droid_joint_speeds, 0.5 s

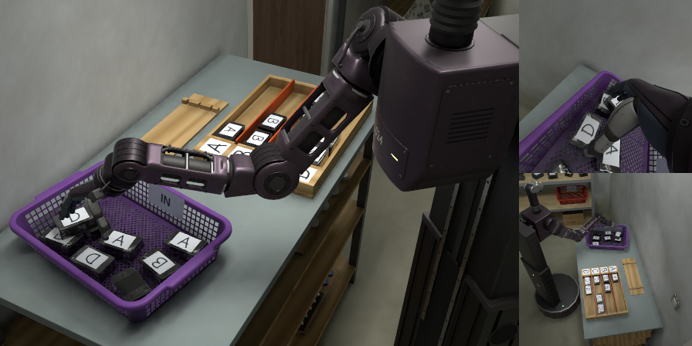R joints 34 -1 6 75 -20 -71 45, 630 -217 125, 19 15 -97, 70 -72 2, 81, tips 13 -15 100, 17 94 101, 4 95 103, -11 95 99, -23 93 82. Torso joints 809. Base. Camera 516 708 924, -20 -77 -61, -97 25 1

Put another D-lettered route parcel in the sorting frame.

[-0.03, 0.01, 0.01, -0.17, 0.01, 0.20, 0.05, 0.00, 0.000, 0.000, 0.000, 0.000, 0.000, 0.000, 0.000, 0.000, 0.000, 0.000, 0.000, 0.000, 0.000, 0.000, 0.000, 0.001, 0.000, 0.000, 0.000]
